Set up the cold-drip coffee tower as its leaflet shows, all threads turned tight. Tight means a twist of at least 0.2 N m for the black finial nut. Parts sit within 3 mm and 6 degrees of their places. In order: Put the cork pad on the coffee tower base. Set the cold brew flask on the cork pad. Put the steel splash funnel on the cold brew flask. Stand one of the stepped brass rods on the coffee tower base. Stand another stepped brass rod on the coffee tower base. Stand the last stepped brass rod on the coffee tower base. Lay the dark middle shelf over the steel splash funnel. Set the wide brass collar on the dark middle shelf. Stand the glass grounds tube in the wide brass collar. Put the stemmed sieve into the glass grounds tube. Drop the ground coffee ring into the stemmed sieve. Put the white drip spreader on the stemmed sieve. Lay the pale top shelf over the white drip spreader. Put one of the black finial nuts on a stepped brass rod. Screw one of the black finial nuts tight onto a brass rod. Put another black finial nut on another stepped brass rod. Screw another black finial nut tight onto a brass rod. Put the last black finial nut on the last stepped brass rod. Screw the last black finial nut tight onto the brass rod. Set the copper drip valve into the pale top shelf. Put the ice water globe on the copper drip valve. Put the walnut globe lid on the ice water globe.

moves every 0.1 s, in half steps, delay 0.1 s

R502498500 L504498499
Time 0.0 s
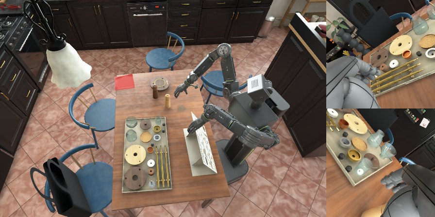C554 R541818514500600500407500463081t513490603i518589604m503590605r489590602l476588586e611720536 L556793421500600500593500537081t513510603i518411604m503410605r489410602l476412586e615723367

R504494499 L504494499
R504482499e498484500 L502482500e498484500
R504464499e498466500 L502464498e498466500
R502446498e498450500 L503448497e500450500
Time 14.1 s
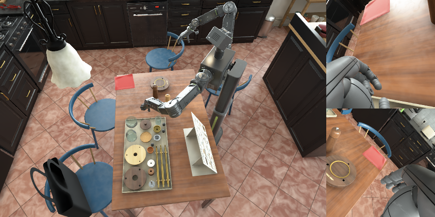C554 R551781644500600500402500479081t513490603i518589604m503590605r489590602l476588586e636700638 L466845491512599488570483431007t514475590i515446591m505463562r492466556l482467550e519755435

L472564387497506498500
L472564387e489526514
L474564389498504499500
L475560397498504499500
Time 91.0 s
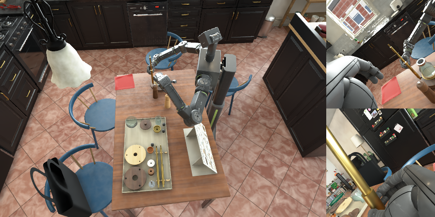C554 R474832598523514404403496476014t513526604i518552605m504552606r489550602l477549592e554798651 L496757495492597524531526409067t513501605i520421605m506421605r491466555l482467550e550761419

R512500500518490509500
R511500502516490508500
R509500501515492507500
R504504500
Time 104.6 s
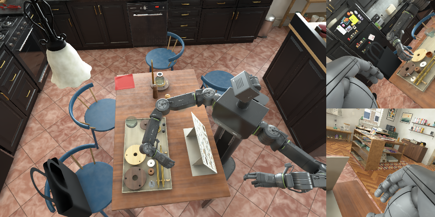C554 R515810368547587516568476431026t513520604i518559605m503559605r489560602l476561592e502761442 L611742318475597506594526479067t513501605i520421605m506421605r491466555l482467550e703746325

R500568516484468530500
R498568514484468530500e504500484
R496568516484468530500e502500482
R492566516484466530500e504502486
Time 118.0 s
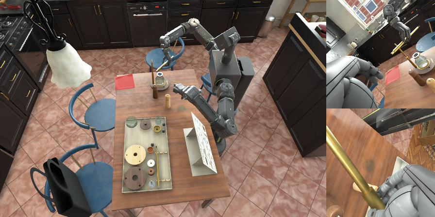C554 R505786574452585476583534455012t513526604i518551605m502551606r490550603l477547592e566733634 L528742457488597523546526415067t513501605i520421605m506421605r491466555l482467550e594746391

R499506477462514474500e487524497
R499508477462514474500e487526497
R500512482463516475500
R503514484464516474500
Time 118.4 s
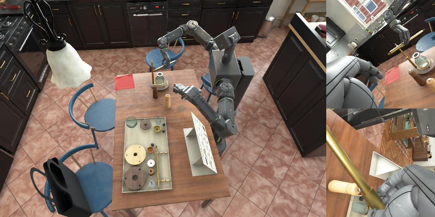C554 R504787570463584460581509443012t513526604i518551605m502551606r490550602l477547592e565737633 L528742457488597523546526415067t513501605i520421605m506421605r491466555l482467550e594746391

R506516487466516472500
R506518490467518471500
R509520492468518469500
R511522494468518469500
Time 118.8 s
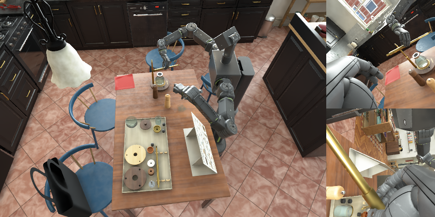C554 R505790567472580447574483435012t513526604i518551605m502551606r490550602l477547592e564743634 L528742457488597523546526415067t513501605i520421605m506421605r491466555l482467550e594746391

R512524495470518471500
R514524496470518471500
R514524496470520468500t498517494m501490495r500499500
R515526498470518468500
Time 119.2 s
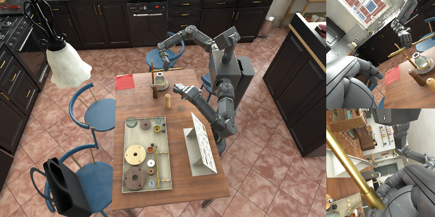C554 R507794565479573435562458433012t513526604i517551605m502550606r490550602l477547592e565750635 L528742457488597523546526415067t513501605i520421605m506421605r491466555l482467550e594746391

R515526498470518468500
R515526498470518471500
R513526498471520469500
R513526498471520469500
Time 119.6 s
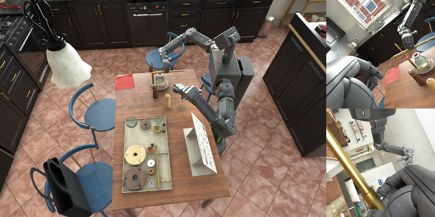C554 R509799564484563424544436437012t513525604i517550605m502550605r489550603l477547592e566756636 L528742457488597523546526415067t513501605i520421605m506421605r491466555l482467550e594746391

R514524499473520468500
R513524501473520468500
R511524502473520468500
R511524502473520468500
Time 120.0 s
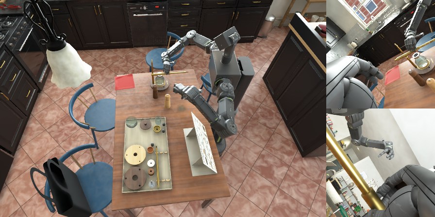C554 R511803564486552416523419446012t513525604i517550605m502550605r489549603l477547592e569762637 L528742457488597523546526415067t513501605i520421605m506421605r491466555l482467550e594746391

R509522502473520468500t497518494i500493498m502491496
R509522502473520468500e508526499
R509522505474520466500
R509522505474520466500
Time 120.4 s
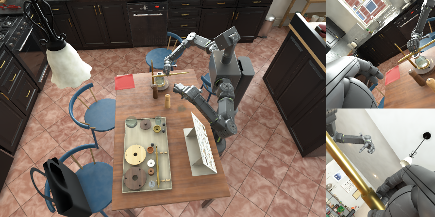C554 R512807564485540410500409459013t512525604i518550605m504550605r489550603l477547592e571768637 L528742457488597523546526415067t513501605i520421605m506421605r491466555l482467550e594746391

R506522508474520466500
R506522508473522468500
R505522510473522468500
R505520510473524468500
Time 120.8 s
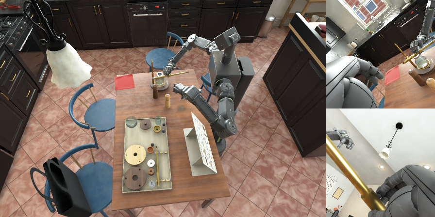C554 R513811565480529406477406476013t512525605i518549605m504550605r489550603l477547592e574772637 L528742457488597523546526415067t513501605i520421605m506421605r491466555l482467550e594746391

R504520511474524469500t500519494i500494498m500492496
R504520511475524468500
R501518511475524468500
R499518513475524468500
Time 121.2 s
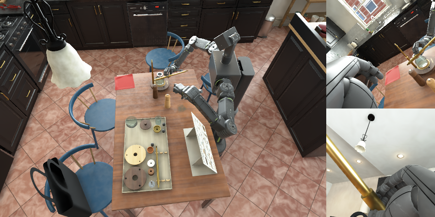C554 R513814567471518406456410496012t512525605i518549605m504550605r489550603l477547592e577776637 L528742457488597523546526415067t513501605i520421605m506421605r491466555l482467550e594746391

R500518516474524469500
R500518516474524469500
R498516517474524469500
R497516519475524468500
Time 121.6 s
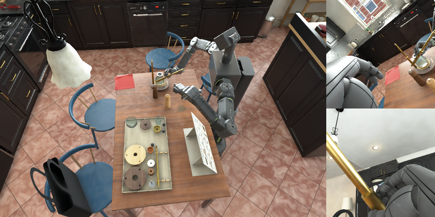C554 R512817570460510409441421517012t512525605i518549605m504550605r489550603l477547592e580779638 L528742457488597523546526415067t513501605i520421605m506421605r491466555l482467550e594746391

R497516519475526468500e510506501
R495516517477526469500t501519493i499495498r500498499
R495516517476528470500
R495516517477528472500
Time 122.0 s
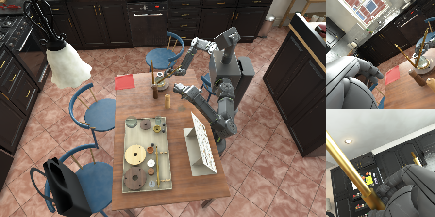C554 R510820573448505415432438538012t512525604i518550605m504550605r489550603l477547592e583781638 L528742457488597523546526415067t513501605i520421605m506421605r491466555l482467550e594746391

R497514519479530473500
R497514519480532471500
R495514517480532471500i500493498m500491496
R495514517479532473500
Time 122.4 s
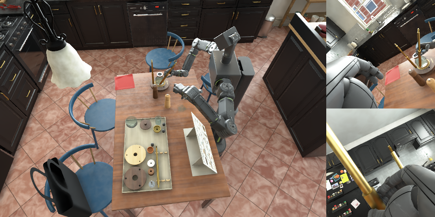C554 R509823577434504425431456558012t512526604i518551605m504551605r489550603l477547592e585782638 L528742457488597523546526415067t513501605i520421605m506421605r491466555l482467550e594746391

R495514517479532473500
R495514517479532473500
R494514516480532471500e510514495
R494512516480532471500t501517494e512518495
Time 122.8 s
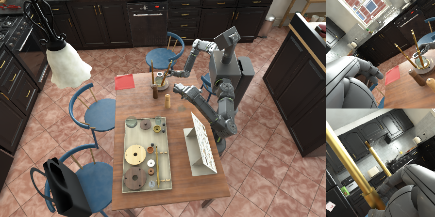C554 R507826581422507438439476575012t512526604i518550605m504551605r489550603l477547592e586784638 L528742457488597523546526415067t513501605i520421605m506421605r491466555l482467550e594746391

R497512516482530476500e515520495
R498512514483526480500e515524492
R499520510489518485500e514524491
R499526504e508524488
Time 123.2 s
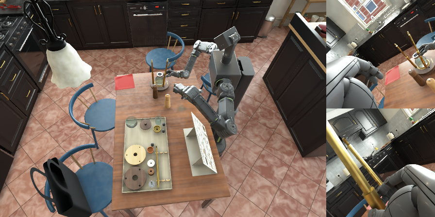C554 R506829584413513452450493587012t513526604i518550605m504551605r489550602l477547592e589787637 L528742457488597523546526415067t513501605i520421605m506421605r491466555l482467550e594746391

R501522501
R501512501
hold
hold
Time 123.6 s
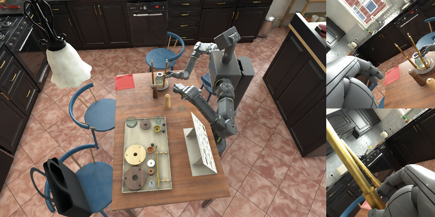C554 R506832584413514454453495588012t513526604i518550605m504551605r489550602l477547592e590790635 L528742457488597523546526415067t513501605i520421605m506421605r491466555l482467550e594746391

hold
R499498504504498496500
R496500507509494492500
R494500510513492488500
R494500510516490488500
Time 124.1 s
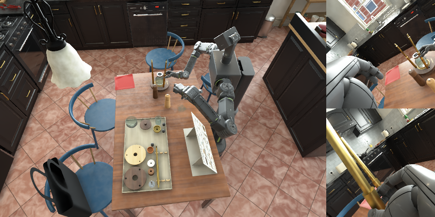C554 R505832585414518452451494587012t513526604i518550605m504551605r489550602l477547592e590789636 L528742457488597523546526415067t513501605i520421605m506421605r491466555l482467550e594746391

R493500507512492489500
R495502506509492492500
R499506504507496495500
R500510503
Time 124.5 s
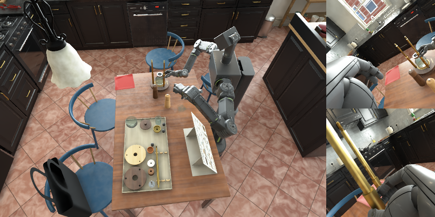C554 R504833586418527450446491584012t513526604i518550605m504551605r489550602l477547592e590786638 L528742457488597523546526415067t513501605i520421605m506421605r491466555l482467550e594746391

R501510501
hold
hold
hold
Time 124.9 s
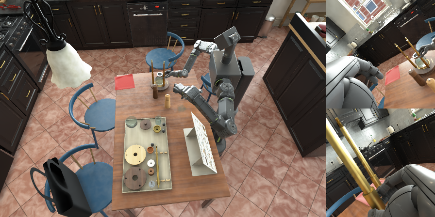C554 R504835586418528450446490583012t513526604i518550605m504551605r489550602l477547592e590787637 L528742457488597523546526415067t513501605i520421605m506421605r491466555l482467550e594746391

hold
R501498501500496500500
R501498501501492499500
R503504503501492499500
R503508500
